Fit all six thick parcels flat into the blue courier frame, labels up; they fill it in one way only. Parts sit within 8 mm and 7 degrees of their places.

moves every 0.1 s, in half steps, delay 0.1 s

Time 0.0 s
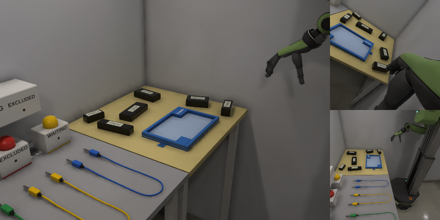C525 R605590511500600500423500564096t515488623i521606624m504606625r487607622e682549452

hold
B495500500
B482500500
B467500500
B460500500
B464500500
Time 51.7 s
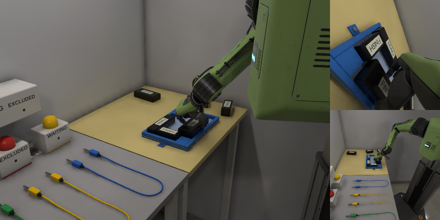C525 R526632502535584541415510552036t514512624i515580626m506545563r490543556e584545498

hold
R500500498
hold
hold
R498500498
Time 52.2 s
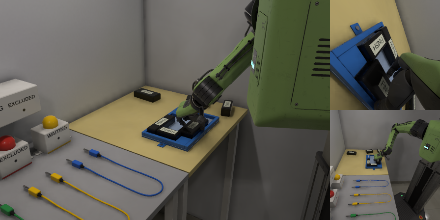C525 R526633501535584542415509552036t514512624i515580626m506545563r490543556e583545499

R497500493
R497500493
R499500494
hold
hold
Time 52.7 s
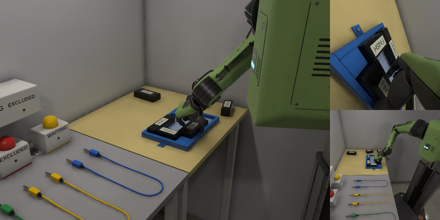C525 R526633500535584541415510552036t514512624i515580626m506545563r490543556e585548498

hold
Rt501506500i501494500
R500500500500502502500t500500501i500499500
Rt500498500i500501500
R500498500i500501500
R500494498502504500500t500499499i500502500
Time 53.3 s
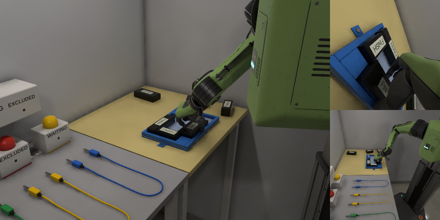C525 R526633500535585541415509553039t514510625i515581626m506545563r490543556e585548498

R500488498504508501500t500497500i500504500
R498480498507514504500t500493500i500508500m500499505r500499504
R498470502509518504500t500494500m500500506r500499505
R491460513515522507500m500500506r500499506
R482454527519524508500m500500506r500499505
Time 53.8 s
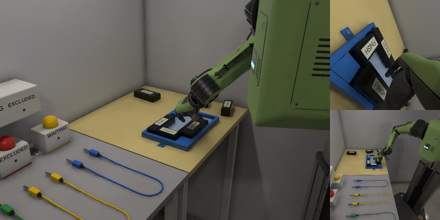C525 R526629500537583541421505561048t514504624i515589626m506544567r490542559e585550497

R470458549520526512500m500499505r500499505
R460466567519528516500
R454472578516528520500m500500502
R453476582514528521500
R454476585514526523500
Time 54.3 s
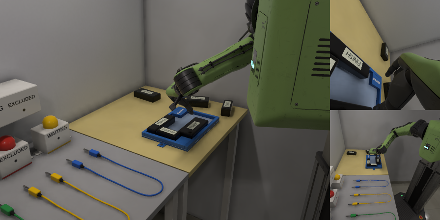C525 R516618516537581545441483579049t514503624i515590626m506543574r490541565e580555496

R454474585511524525500
R454474585511524529500
R456474585509524528500
R459474584506524530500
R462474580504522529500
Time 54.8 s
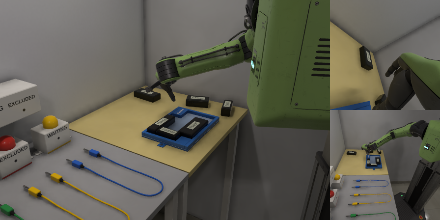C525 R505613536529585545464466587049t514503624i515590626m506544574r490541565e572559496

R464474576504522531500
R465476574502520531500
R467478571500520533500
R468478567500520533500
R471478564500520533500
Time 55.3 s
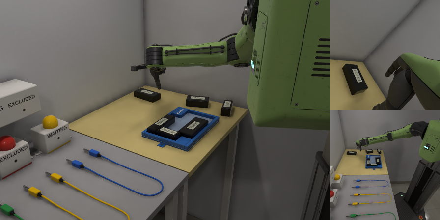C525 R494607556514590541494459591049t514503624i515590626m506544574r490541565e561563496

R472480560498518532500
R474482556498518532500
R477482553496520532500
R478486547496520532500
R480488541494520531500
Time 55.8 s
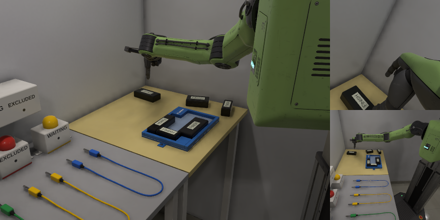C525 R485602573492593537525466591049t514503624i515590626m506544574r490541565e549564495

R482488537492522529500
R485490534492522529500
R488492528491522527500
R491492525489522524500
R492494519489520522500
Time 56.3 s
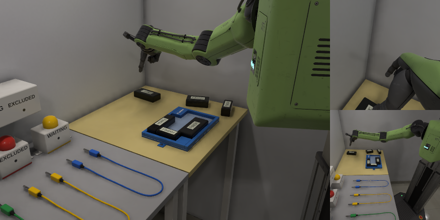C525 R480600582475591533550483585049t514503624i515590626m506544574r490541565e536561494

R493496513492516519500
R496496509493512515500
R499496506496510511500
R500498502
R500500500500502502500
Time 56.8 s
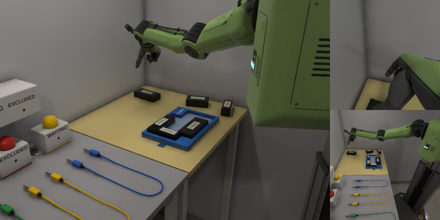C525 R479599585465589530562497579049t514503624i515590626m506544574r490541565e528555493

hold
hold
hold
R500508498e500508500
R500520498e500522500
R500536500e500536500
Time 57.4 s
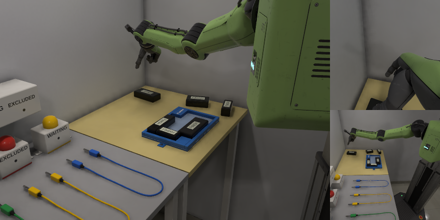C525 R479600585465589530562497578049t514503624i515590626m506544574r490541565e528556493

R500548500e498544500
R500552500e498544500
R500548500e498542500
R500542500e500542500
R498540500e500542500
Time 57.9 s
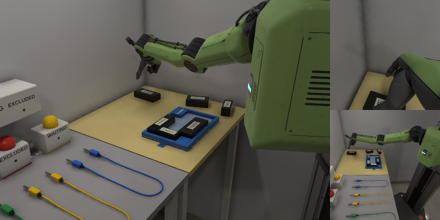C525 R479613585465589530562498579049t514503624i515590626m506544574r490541565e528567493

R498542500e500542500
R500542500e500542500
R500542500e500542500
R500538500e500542500
R500528500e500538502
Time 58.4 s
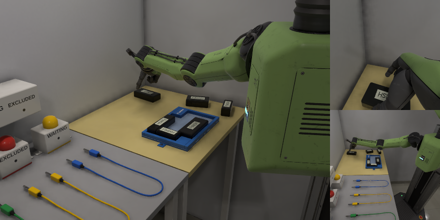C525 R479624585465589530562498579049t514503624i515590626m506544574r490541565e528578493

R500514500e500522502
hold
R500498498
hold
hold
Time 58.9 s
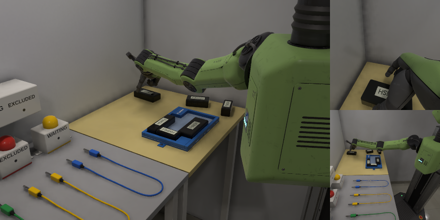C525 R479627585465589530562497578049t514503624i515590626m506544574r490541565e528583493

R500518500
R502532500500498502500t500505500i500497500
R502534498t500511500i500490500
R500526500499500504500t500507500i500495500
R500514500t501505500i501496500
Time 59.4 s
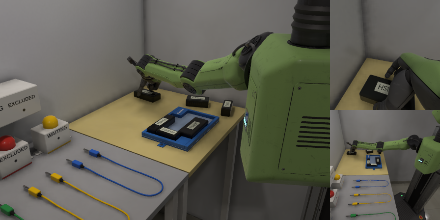C525 R479632585464588530561498579040t514510624i515584626m506544574r490541565e527584493

R500504498t501511499i501490499m500500497r500500498
R500500498t501518498i501483498r500500497
Rm500500497
Rt501518498i501482498m500500497r500500497
Rm500500497r500500497
Rt501517498i501483498m500500497
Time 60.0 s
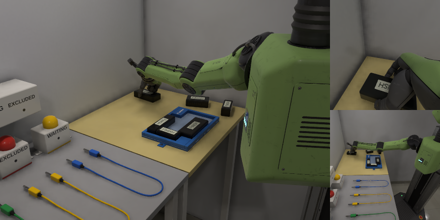C525 R479634585463588530562499579034t515514624i515581625m506544571r490541563e527585492

R500500500t501516498i502485498m500500497r500501497
Rt501514499i502487499m500500497
R500494500t501513499m500500497r500501497
R500484500t501512499i501488499m500500497e500486500
R500472500m500501498r500501498e500472500
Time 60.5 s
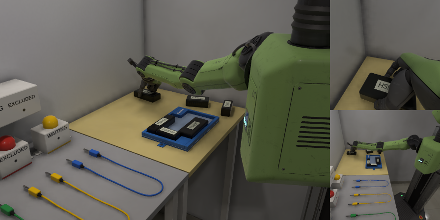C525 R479633585463588530562499579034t515513625i516581626m506544565r490542558e527585492

R500462498m500501498e500462500
R501456496r500501499e500458500
R500448498e502454500
R500444500e502452502
R502446500e500452502
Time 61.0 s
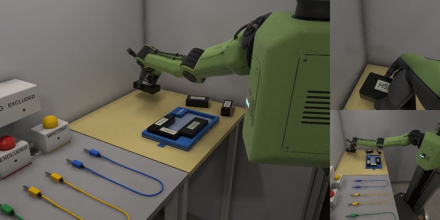C525 R479623585463588530562499579035t515513625i515581626m506545563r490543556e527575492

R502452498e500454500
R500452498e500454500
R500452498e500454500
R500452498e500454500
R500454498e500456500
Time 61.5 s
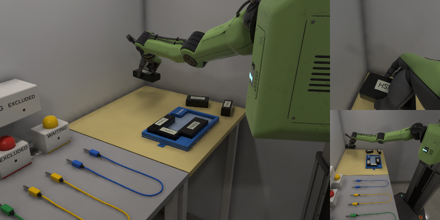C525 R479608586464588530562499579035t515513625i515581626m506545563r490543556e527562493

R500454498e500456500
R502452498e500454500
R502454498e500454500
R500452498e500454500
R500452498e500454500
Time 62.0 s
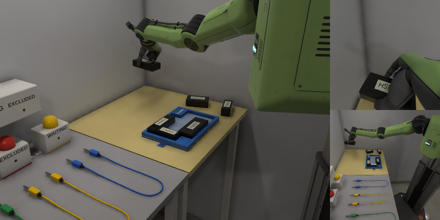C525 R479597586464588530562499579035t515513625i515581626m506545563r490543556e527549493

R500454498e500454500
R502452498e500454500
R500452498e500454500
R500456500e500454500
R500464498e498456500
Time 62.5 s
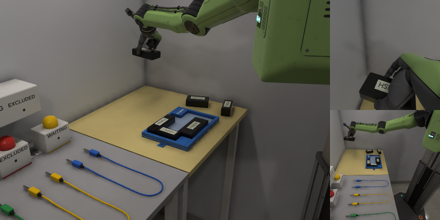C525 R479584585464588530562499579035t515513625i515581626m506545563r490543556e527537493

R500472498e498466500
R500482498e500482502
hold
hold
hold
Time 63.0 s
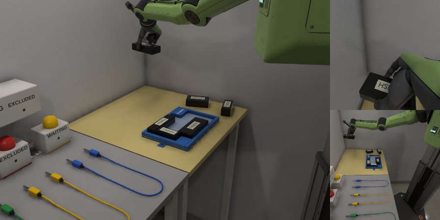C525 R479579585463588530562499579035t515513625i515581626m506545563r490543556e527530492

R500492500
R500482500e500484500
R500476500e500476500
R500482498e500480500
R500494498e500494500
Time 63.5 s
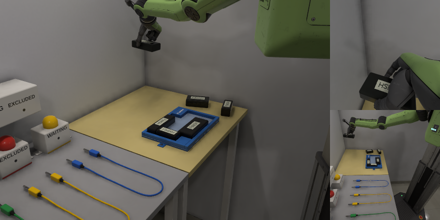C525 R479576586463588530562499579035t515513625i515581626m506545563r490543556e527527492

hold
hold
hold
hold
R505500495504500499500
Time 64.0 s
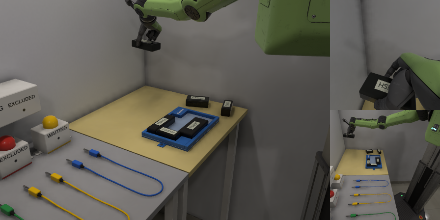C525 R479576585463588530562499579035t515513625i515581626m506545563r490543556e527526492

R508504489509500498500
R514510482511500494500
R522514474513500495500
R533526460514500491500
R546536444515498487500
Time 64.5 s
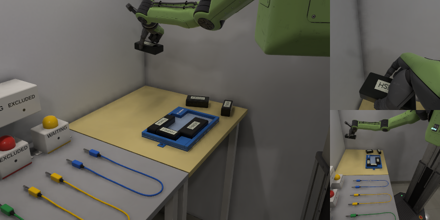C525 R483578581467586538562489578035t515513625i515581626m506545563r490543556e536533492

R556544434511496484500
R561550431507496483500
R561552431503498484500
R561552431503496486500
R559552428500496488500
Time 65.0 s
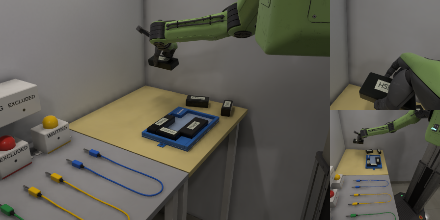C525 R498590564478587545557474578035t515513625i515581626m506545563r490543556e559539492

R561550429498496489500
R561550429496496491500
R563550429494496491500
R563550429491496492500
R563548429491496496500
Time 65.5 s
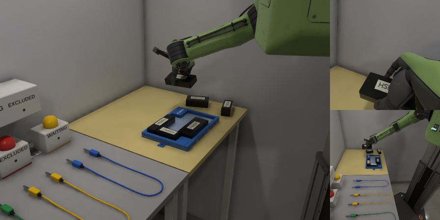C525 R516603545483589541551472581035t515513625i515581626m506545563r490543556e575538491

R563548429489496502500
R560550433487498505500
R549554449485500513500
R533554466484502521500
R516544483485502524500
